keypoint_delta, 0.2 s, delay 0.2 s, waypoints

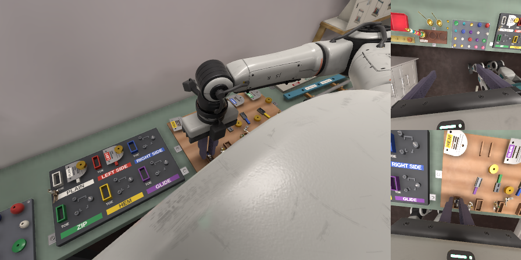R 35 484 293, 0 100 0, 89 0 47, 18. L -505 207 -144, 0 100 0, 74 0 67, 128. Base. Head -42 52. Camera 511, 0 79 61, 100 0 0

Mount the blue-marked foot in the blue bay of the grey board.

R500500500507499504492499496 B500500500 E501500
